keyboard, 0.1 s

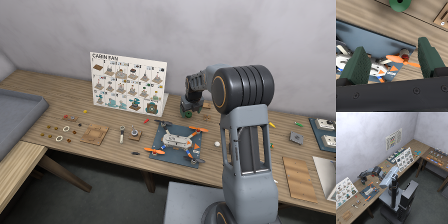R 112 643 506, 0 100 0, 94 0 33, 74. Base. Head 8 52. Camera 748, 0 79 62, 100 0 0

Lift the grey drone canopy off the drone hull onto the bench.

> a13 f7 s24 q9
